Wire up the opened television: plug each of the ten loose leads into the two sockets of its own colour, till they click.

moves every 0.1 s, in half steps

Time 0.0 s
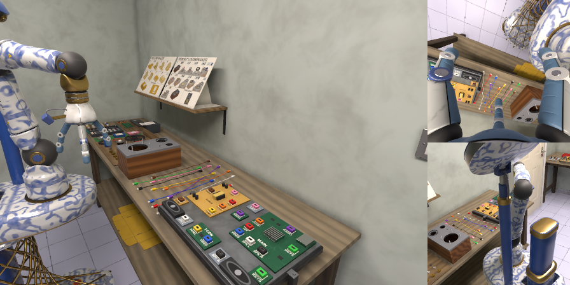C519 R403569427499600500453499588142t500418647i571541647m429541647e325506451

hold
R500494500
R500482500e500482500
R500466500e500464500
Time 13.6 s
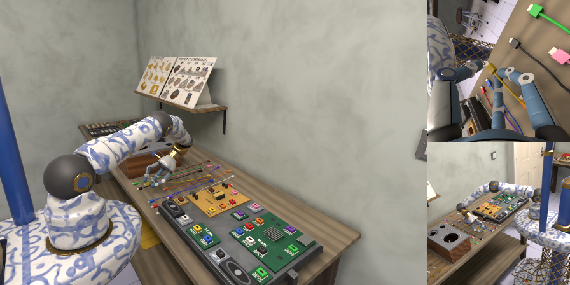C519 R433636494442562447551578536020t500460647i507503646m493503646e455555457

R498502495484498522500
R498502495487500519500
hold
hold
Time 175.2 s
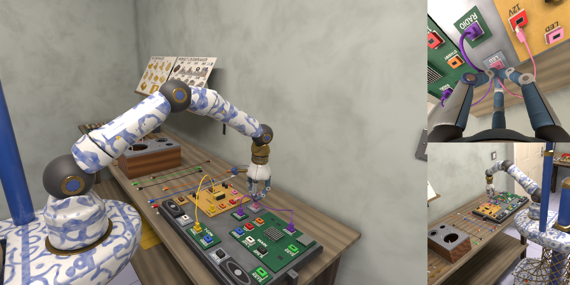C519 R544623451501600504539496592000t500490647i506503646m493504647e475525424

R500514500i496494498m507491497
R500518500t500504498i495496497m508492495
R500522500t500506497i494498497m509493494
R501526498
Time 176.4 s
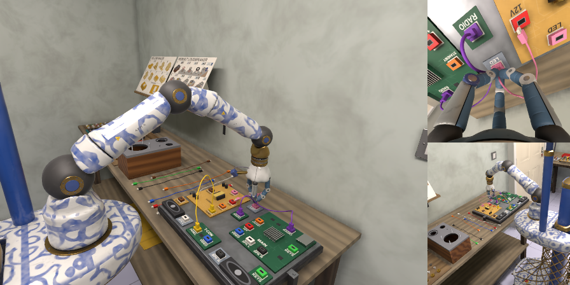C519 R544625451501600504539496592000t500493647i506505645m493506646e475526424

R502508501t500500498m502489498
R501502498m503489497
R499498497t500502497m504488496
Rt500504497i497500499m505488495
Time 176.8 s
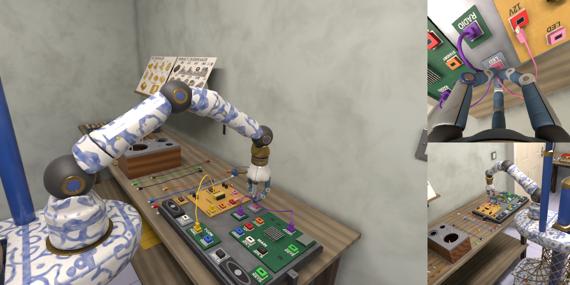C519 R544624451500600504539496592001t500490646i505505645m493504647e475526424

hold
Rt500503500m503499497
Rm503500497
Rt500494499i505501501m496503500
Rt500494499i508500501m495502500
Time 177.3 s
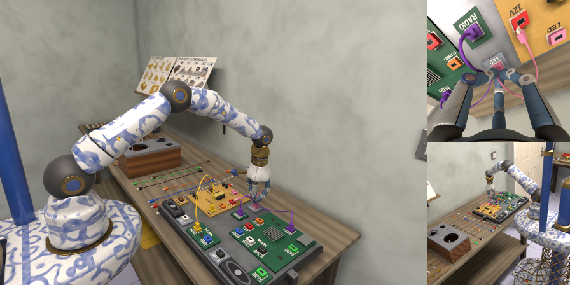C519 R544624451500600504539496592002t500490646i506506646m492506646e475526424

Rt500494499i508500501m497500500
Rt500493499i503501501m499500500
Rt500492500i499501500
Rt500490501m501500500
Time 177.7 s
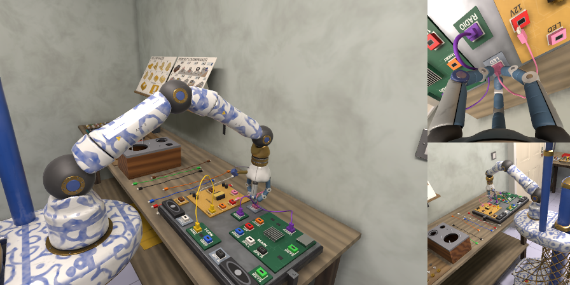C519 R544624451500600504540496592014t500481645i512506647m489506646e475526424

Rt500489501
Rt500490501
hold
hold
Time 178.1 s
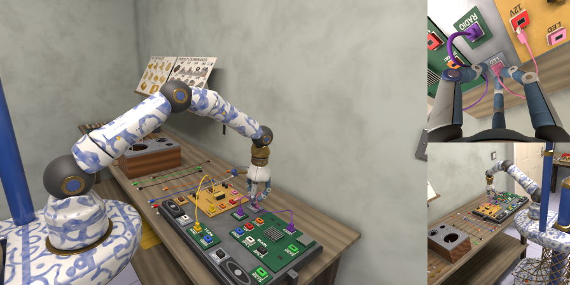C519 R544624451500600504540496592020t500470646i511506647m490506646e475526424

hold
R506500506
R510500514
R507500511
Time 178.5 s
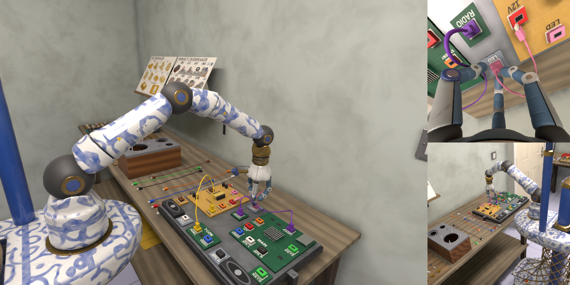C519 R545624452500600504540497592021t500468647i511506647m490506646e476527424

hold
hold
hold
Ri495497499m505497499
hold
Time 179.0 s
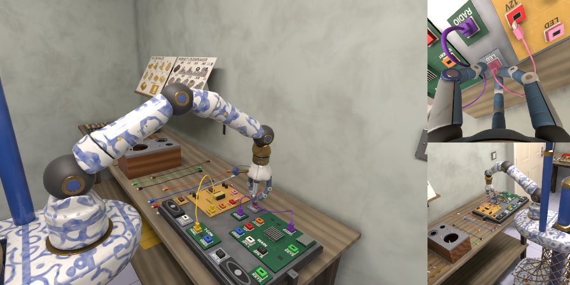C519 R545624453500600504540496592020t500468647i510506646m490506646e476527424

hold
hold
hold
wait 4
R494494506
